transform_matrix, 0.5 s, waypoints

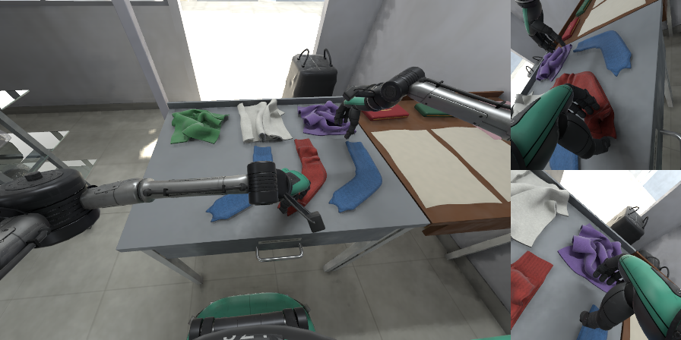R 621 -353 883, -1 0 -100, 100 1 -1, 63, tips 15 8 124, 21 86 125, 4 86 125, -12 86 122, -28 88 109. L 383 -135 826, 3 -4 -100, -64 77 -5, 49, tips 15 -15 124, 21 -79 125, 4 -79 125, -13 -80 122, -27 -82 109. Base. Head -5 42. Camera 147 -7 1266, 63 -6 -77, -9 -100 1
right matrix: -0.008 1.000 -0.008 0.621 1.000 0.008 0.003 -0.353 0.003 -0.008 -1.000 0.883; gripper: 0.063; thumb: 0.015 0.008 0.124; index: 0.021 0.086 0.125; middle: 0.004 0.086 0.125; ring: -0.012 0.086 0.122; little: -0.028 0.088 0.109
left matrix: -0.767 -0.640 0.035 0.383 -0.641 0.766 -0.041 -0.135 -0.001 -0.053 -0.999 0.826; gripper: 0.049; thumb: 0.015 -0.015 0.124; index: 0.021 -0.079 0.125; middle: 0.004 -0.079 0.125; ring: -0.013 -0.080 0.122; little: -0.027 -0.082 0.109
base: 0.000 0.000 0.000
head: -0.087 0.734

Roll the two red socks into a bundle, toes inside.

right matrix: -0.008 1.000 -0.008 0.622 1.000 0.009 0.003 -0.352 0.003 -0.008 -1.000 0.883; thumb: 0.015 0.008 0.125; middle: 0.004 0.087 0.125; ring: -0.013 0.085 0.122
left matrix: -0.767 -0.640 0.035 0.383 -0.641 0.766 -0.040 -0.134 -0.001 -0.053 -0.999 0.819; thumb: 0.015 -0.014 0.124; ring: -0.013 -0.079 0.122
head: -0.088 0.736
